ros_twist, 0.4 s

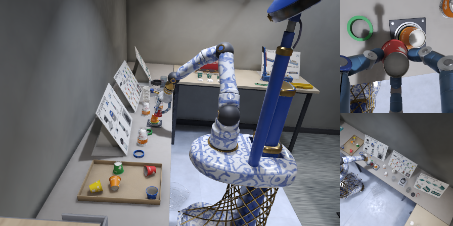R 414 -331 136, 31 -15 -94, -55 -83 -5, 38, tips 0 -28 146, 23 13 146, -23 13 146. Base. Camera 359 1110 877, -1 -89 -46, -100 -3 7

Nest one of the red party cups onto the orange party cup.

twist: {linear: {x: 0.047, y: -0.102, z: -0.011}, angular: {x: 0.05, y: 0.18, z: -0.02}}
gripper: {position: 0.023}
thumb: {thumb_x: 0.000, thumb_y: 0.000, thumb_z: 0.000}
index: {index_x: 0.000, index_y: 0.000, index_z: 0.000}
middle: {middle_x: 0.000, middle_y: 0.000, middle_z: 0.000}
cmd_vel: {linear: {x: 0.000, y: 0.000}, angular: {z: 0.000}}
